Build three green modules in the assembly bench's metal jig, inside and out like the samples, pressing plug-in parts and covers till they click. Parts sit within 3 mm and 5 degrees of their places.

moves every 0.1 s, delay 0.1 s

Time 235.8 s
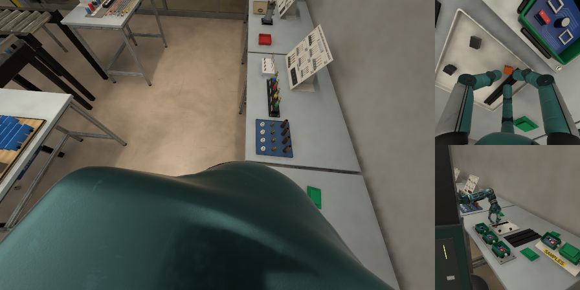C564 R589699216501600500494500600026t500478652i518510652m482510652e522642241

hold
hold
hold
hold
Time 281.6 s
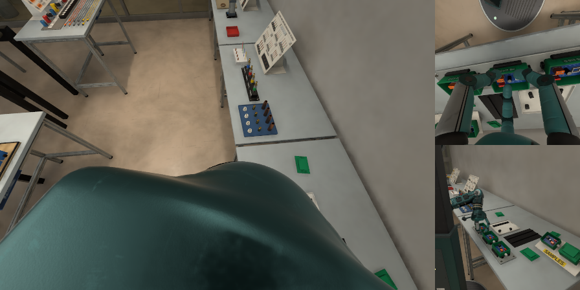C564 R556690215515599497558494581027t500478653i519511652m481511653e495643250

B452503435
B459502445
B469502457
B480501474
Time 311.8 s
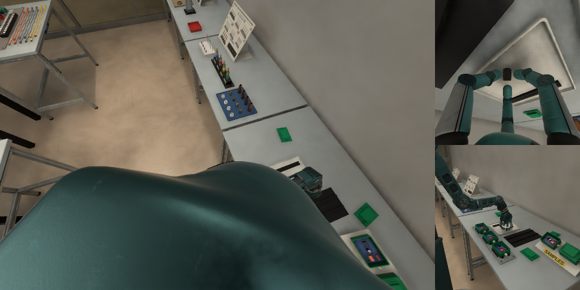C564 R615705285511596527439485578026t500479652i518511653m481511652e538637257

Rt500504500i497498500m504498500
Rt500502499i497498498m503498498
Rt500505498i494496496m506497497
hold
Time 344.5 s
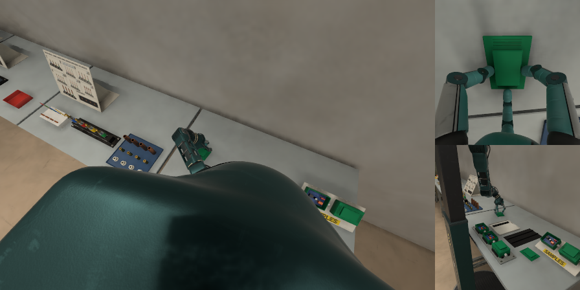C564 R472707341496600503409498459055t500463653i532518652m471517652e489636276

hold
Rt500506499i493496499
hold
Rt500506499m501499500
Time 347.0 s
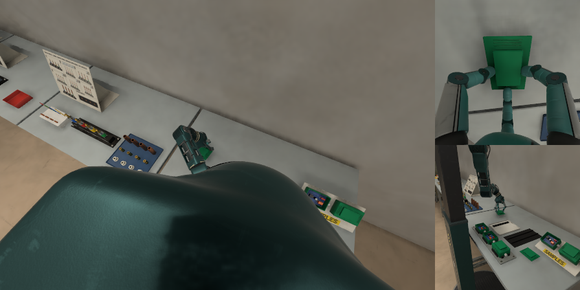C564 R476701339496600503408497461050t500466652i531518652m475514651e492637272

R546499487499508499500t500506499i492496498m503498499
R547499487499508499500t500505499i494498498m501500500
R547500486499508498500t500504499i495499499m498501501
R547500486499508498500t500503499i496499499m497502501
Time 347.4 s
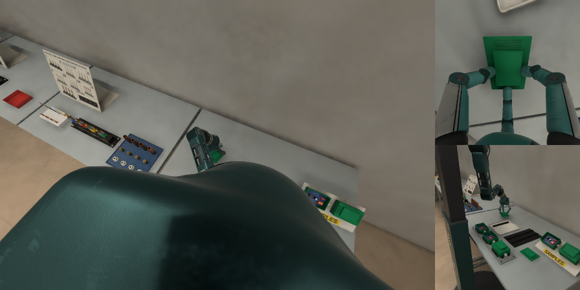C564 R494701334497600502404498471046t500466653i531518652m478512650e499641266

R546500487499508498500t500502499i497499499m497502501
R543500488499508499500i497500500m497502501
R539500489499507499500i497500500
R529500491499505499500t500505499i493497498m502499499
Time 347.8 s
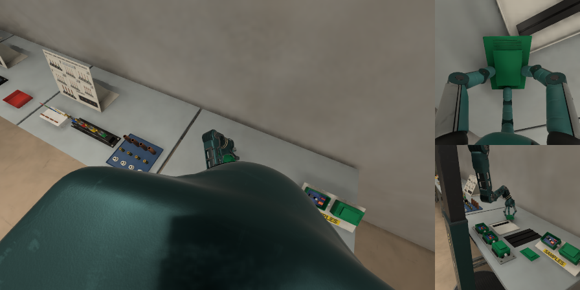C564 R513701329499600501402499483050t500466652i531518652m475514652e505642260

R518500495500503499500t500505499i491496498m504498499
R507500498500502499500t500506499i491496497m505497498
R502500499i492497498m503498499
Rt500505499i494498498m499500500
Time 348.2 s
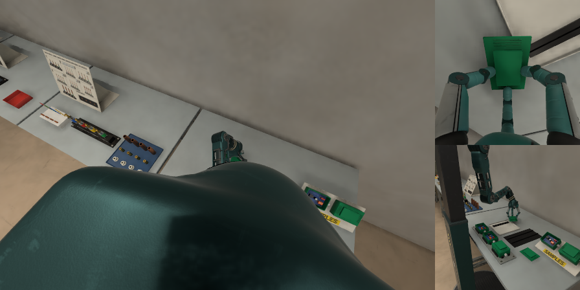C564 R522701326499600500401499488047t500466652i531518652m478513651e506643258

Rt500504499i495499499
Rt500502499i496500499m496502501 B499500501
Ri497500499 B493500509
Ri497500499m497502501 B483500524
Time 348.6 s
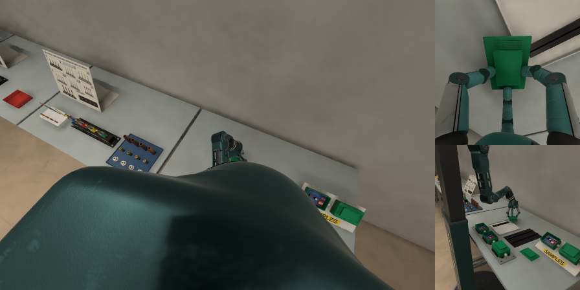C564 R522701326500600500401500489048t500466653i531518652m477513651e506643258

R498499499t500504499i495498499m500500501 B470499542
Rt500506499i492496498m503498499 B460498557
Ri491496498m505497499 B453497566
R498498497i491496498 B450497569
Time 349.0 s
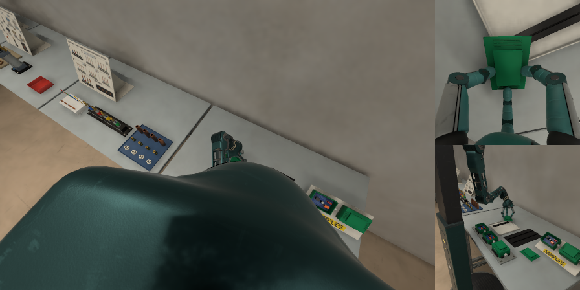C565 R521702325500600499401500488049t500466652i531518652m476514652e506642257

Rt500505499i493498499m501500500 B451497567
R502500501500499500500t500504499i495499499m498501500 B456497561
Rt500503499i496499499m497502501 B465498550
Rt500502499i496500499m496502501 B476499533
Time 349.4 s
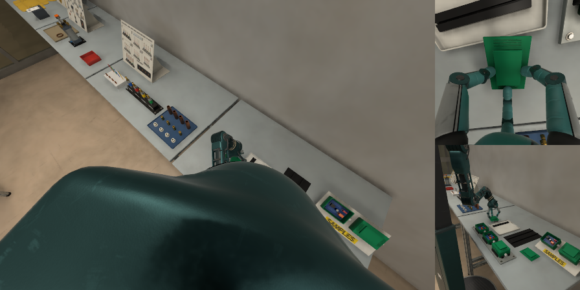C564 R522701327500600500401500488046t500466653i531518652m478512651e507643259

R502501502i497500499 B488499516
Ri497500500m497501501 B497500508
R503502502500501501500i496499499m499500500 B500500513
Rt500504499i493497498m502499499 B501500526
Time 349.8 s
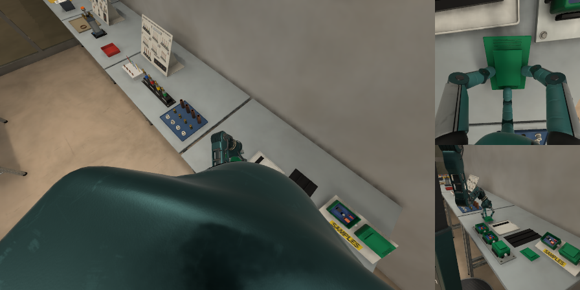C564 R522701327500600500401501488050t500466652i532518652m475514652e507643259

R499500500500500500500t500505499i492497498m503498499 B500500539
Rt500499501i500500501m496502501 B500500549
Rt500497501 B500500558
B500500566
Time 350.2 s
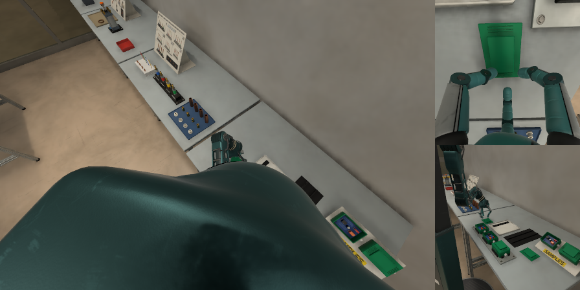C564 R522701326500600500401500488042t500470652i526515651m476514651e506643258

Rt500499500 B500500573
R500500500 B500500578
B500500581
B500500582
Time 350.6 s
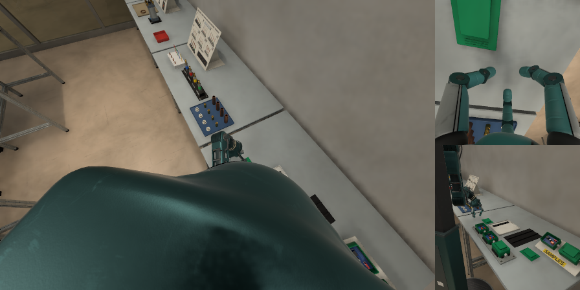C564 R521701326500600500401500488050t500467653i529517653m471516653e506643258

B500500580
R500500500 B500499578
B500499574
B500499568
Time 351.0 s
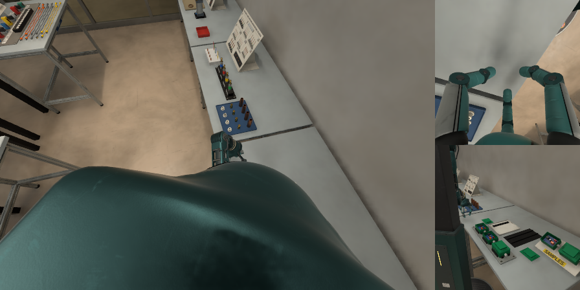C564 R522701326500600500401500488050t500467653i529517653m471517653e507643258

B500499560
B500499551
B500499541
R501500500 B500499530
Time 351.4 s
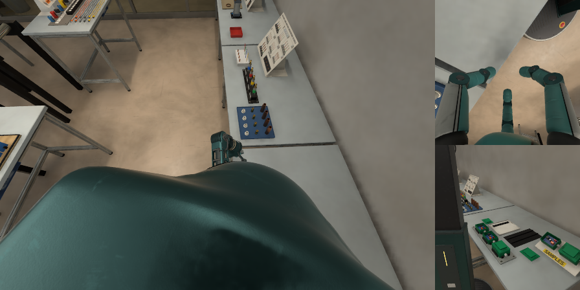C564 R522701326500600500401500488050t500467653i529517653m471517653e506643258

B500499518
R502500500 B500499505
B496499489
B488500471
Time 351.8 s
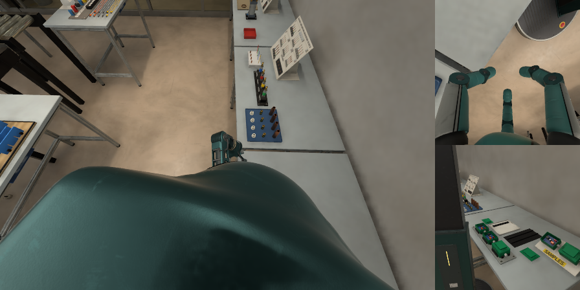C564 R522701326500600500401500488050t500467653i529517653m471517653e507643258

B480500452
R500499496 B475501437
B471502428
R501499498500501500500 B469502424
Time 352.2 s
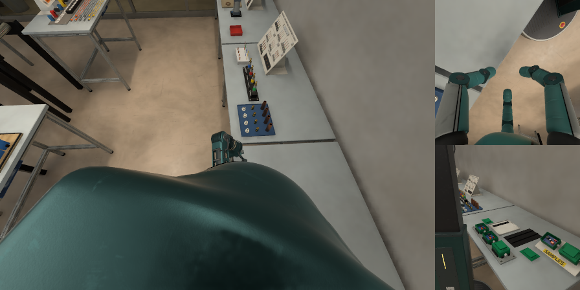C564 R522701326500600500401500488050t500467653i529517653m471517653e506643257

B470502427
B474502433
B479501445
B485501463
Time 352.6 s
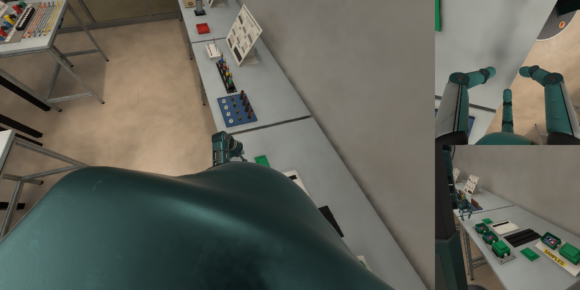C564 R522701326500600500401500489050t500467653i529517653m471517653e507643259

R499501501 B493501482
R499501502
R499501502500499500500
hold
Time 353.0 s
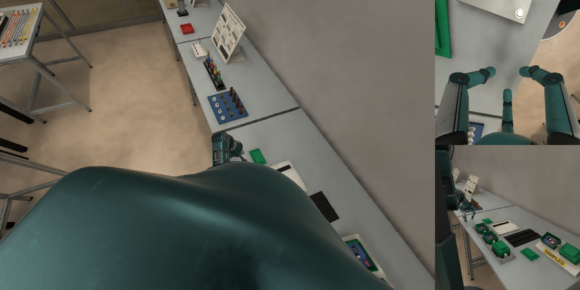C564 R522701326500600500401500489050t500467653i529517653m471517653e507643259

hold
hold
hold
hold
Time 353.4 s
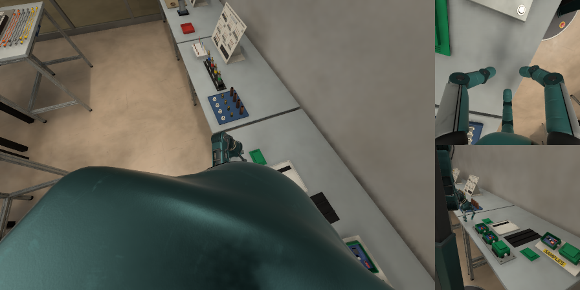C564 R522701326500600500401500488050t500467653i529517653m471517653e507643258

hold
R503497497500501500500
R507492491500502500500
R514486480500505501500
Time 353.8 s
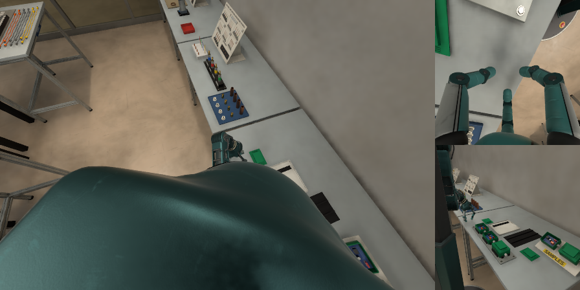C564 R522701325500600500401500489050t500467653i529517653m471517653e507643257

R522481471501507501500
R529482462501509501500
R533487457500511501500
R536492454500512501500
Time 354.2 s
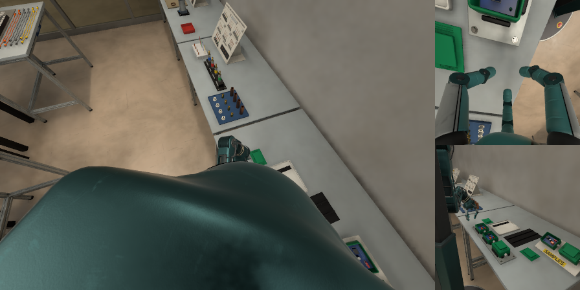C564 R531694315498600502400499498050t500467653i529517653m471517653e507644248

R536495453500512501500
R532499457500511501500
R527501464500509500500
R517503478500505499500
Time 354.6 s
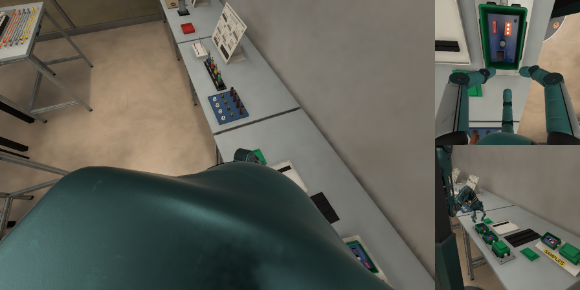C564 R545692296496600503401496515050t500467653i529517653m471517653e504643237

R509504490500503499500
R503504497
hold
R500500500
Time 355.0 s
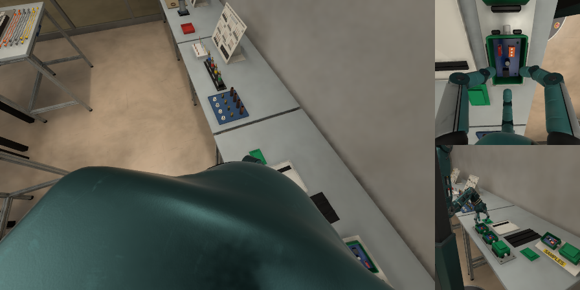C564 R550693289496600504402496520050t500467653i529517653m471517653e502643234

hold
hold
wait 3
R501498502t500495500i504502500m495503500
R502496506t500492500i506504500m493504500
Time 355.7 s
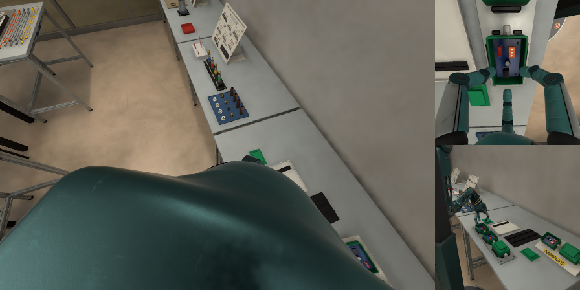C564 R550693289497600503402496520050t500467653i529517653m471517653e502643234

R505496517
R509498529500499500500
R513502542t500499500
R516507550501500500500
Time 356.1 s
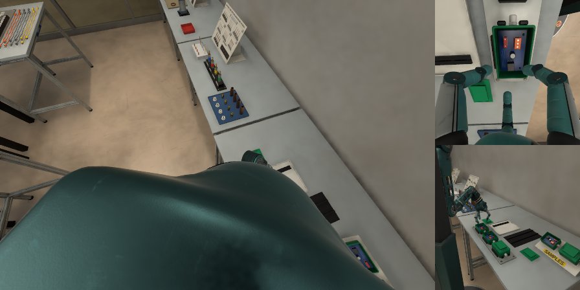C564 R552692296497600503402496520065t500459653i535520653m465520653e505644241

R516510553501500499500
R516512553
R515514550501499499500
R514514544
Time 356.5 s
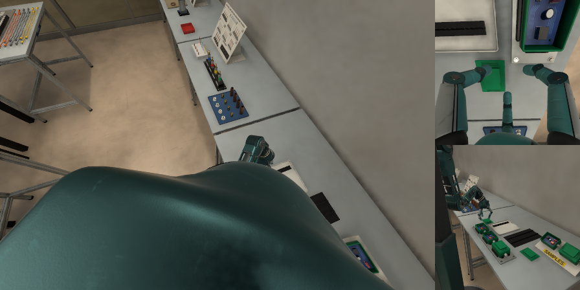C564 R558696317498600503402497519065t500459653i535520653m464521653e514642259

R510511531
R506507519
R502503508
hold
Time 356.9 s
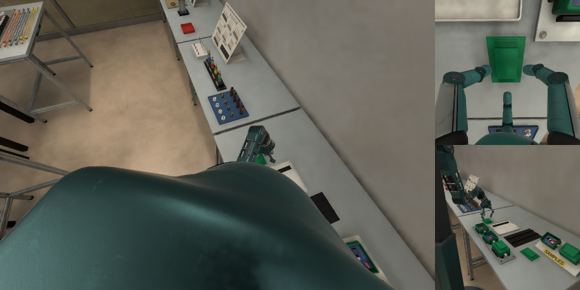C564 R563700331498600504402497519065t500459653i535520653m464521653e520638272

R500500500501500500500
hold
hold
hold
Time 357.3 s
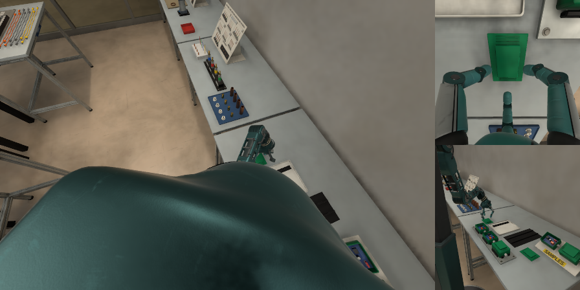C564 R563701332498600505402497518065t500459653i535520653m464521653e520638273

hold
hold
R500504499
R500509499
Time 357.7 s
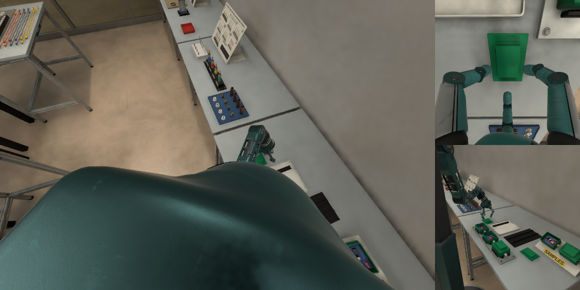C564 R563701332498600505402497518065t500459653i535520653m464521653e520638273

R500514499
R500516500
R500513500
R500507500
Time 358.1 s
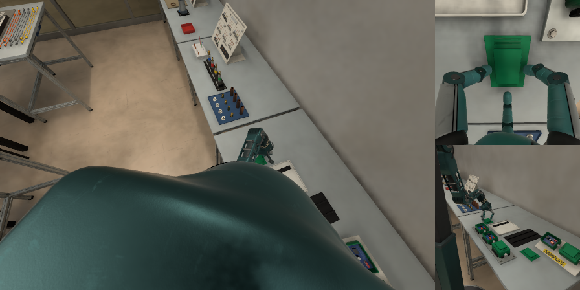C564 R563707332498600505402497519065t500459653i535520653m464521653e520637273

R500503500
hold
hold
Rt500505500i496498500m505497500
hold
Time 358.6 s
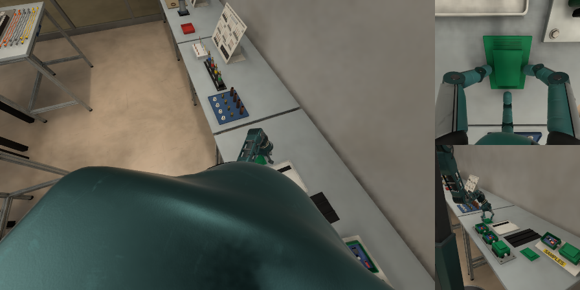C564 R563707332498600505402497519065t500459653i535520652m464521653e521637274

Rt500505500
Rt500505500i496497500m504498500
hold
Ri496498500
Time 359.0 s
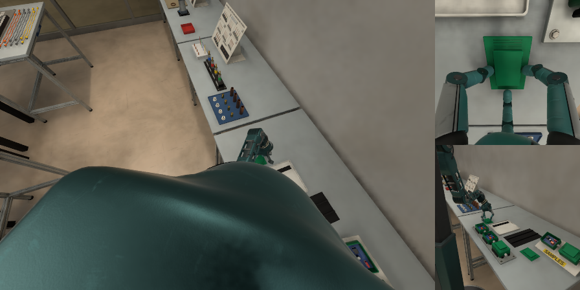C564 R563707332498600504402497519057t500463653i533519652m469518653e521637274

Rt500503499i497498499m503498499
Rt500506498i493496498m507496497
hold
Rt500506499
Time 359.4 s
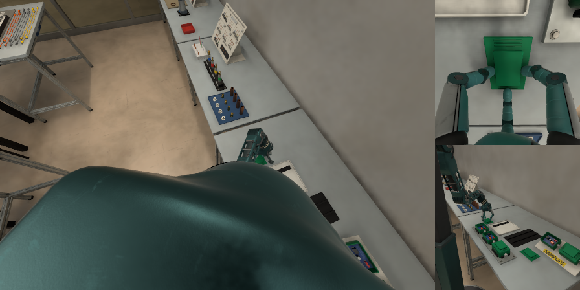C564 R563707332498600504402498519050t500465652i531518652m475514651e521637274

Ri493496499m502499500
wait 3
R499502501
hold
R499501501
R499499501
R499495501
R500489500i494497498
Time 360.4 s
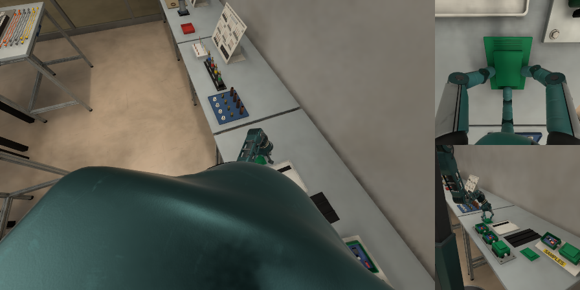C564 R563707332498600505402497519047t500466652i531518652m478513650e520637273

R500487500t500504499i496497499m499501501
R500488499t500503499i497498499m498501501
R500492500m497502501
Rt500502500i498499500
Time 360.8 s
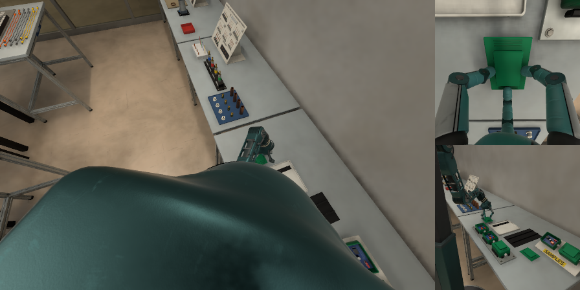C564 R563703332498600505402497519048t500466652i531518652m477513651e520638273

R500499500t500502499i497498499
Rt500505498i494496498m502499499
hold
R499498498t500506499i492496498m504498499
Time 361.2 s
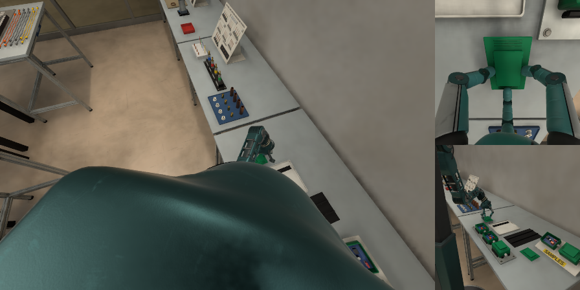C564 R563702332498600505402497518050t500466652i531518652m475514651e520638272

R498493495
R496487487
R493480476
R489480463t500504499i495497499m499501501
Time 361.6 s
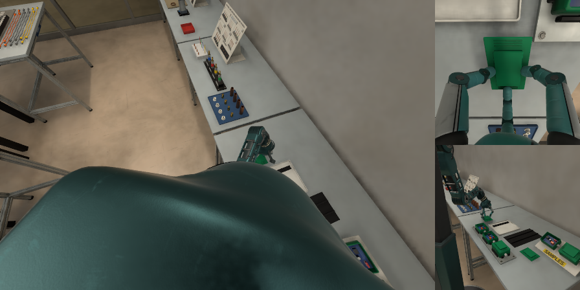C564 R562699329498600505402497518046t500466653i531518652m478512650e519639270

R485485453t500503499i496498499m497502501
R483491446499500501500t500502499i497498499
R482494443m497502501
R483497446i498499500
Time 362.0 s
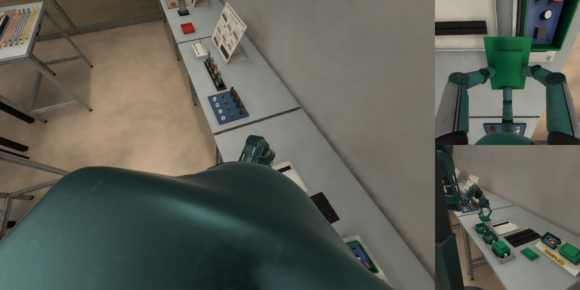C564 R557692311498600505402497519048t500466653i531518652m477514651e512643253

R485500452499500501500t500505499i495497499m501499500
R489502464t500506499i493496498m504498499
R494504480i492495498
R498504493499500500500
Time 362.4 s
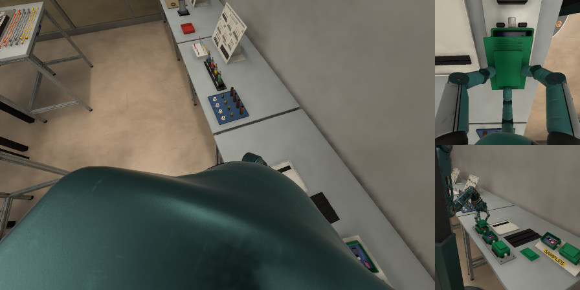C564 R550692292497600504402496519048t500467652i532518653m476514652e503643236

Rt500503499i494497499m499500500
R500501500i496498499m498501500
Rt500502499i496498499m497502500
Ri497499499m497502501
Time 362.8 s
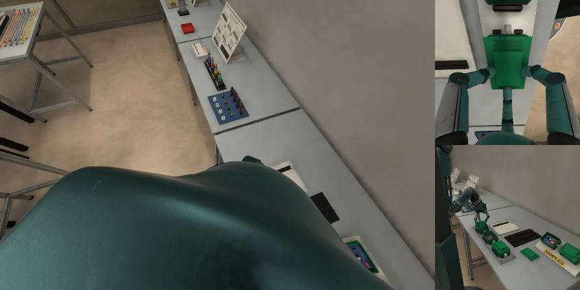C564 R550693289497600504402496519047t500466653i531518653m478513651e501643234

Rt500502500i497499499
Rt500505499i494497498m501499500
Rt500506499i492496498m504498499
hold
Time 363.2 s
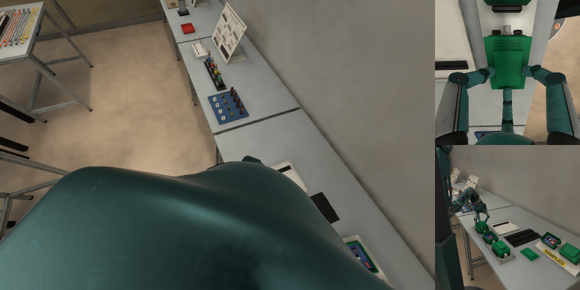C564 R550693289497600504402496519050t500466653i531518652m475514652e501643234

Rt500504499i495497499m501500500
Rt500503499i496498499m498501500
Ri496499499
Rt500502499i497499499m497502500
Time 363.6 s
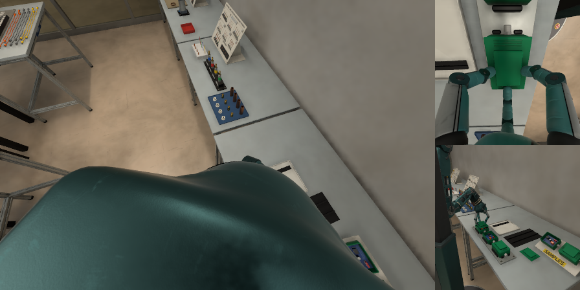C564 R550693289497600504402496519047t500466653i531518652m478513651e501643234

Rm498501501
R501503500t500502500i497499500m498501501
R501506500501500500500t500505499i493497498m503499499
R500507499t500506499i491496498m505497499
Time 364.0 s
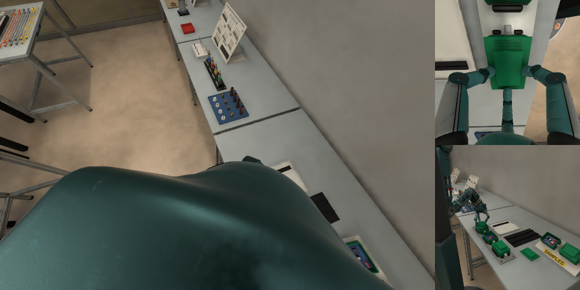C564 R550694289497600504402496519050t500466653i532518653m474515652e501643234

R500507499i493496498m504498499
R500508500t500504499i494498499m501500500
R500509500t500503499i496498499m498501501
R499511500t500502500i496499500m497502501
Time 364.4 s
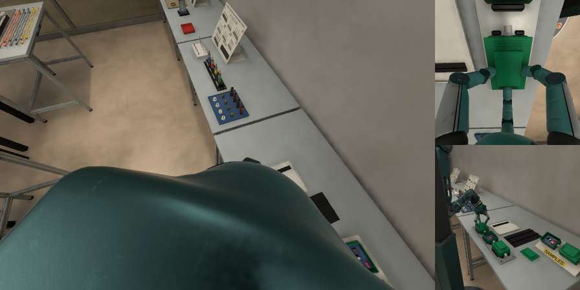C564 R550696290497600505402496519047t500467652i531518652m478513651e501643234

R500513500t500502500i497498500
Ri496498500
R500512500t500505499i493496499m503499499
R500512500500500502500i492495499m504498499
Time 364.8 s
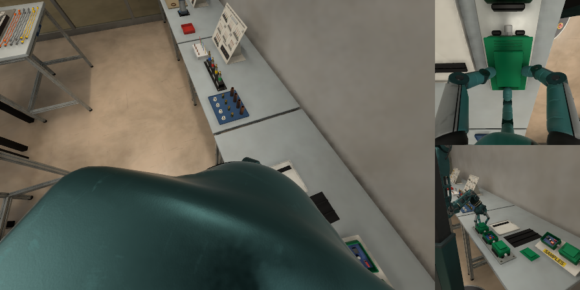C564 R551697290498600504402498519049t500467652i532518651m476514652e502643235

hold
Rt500505499
Rm502499499
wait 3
Rt500503500i496497500m501499500
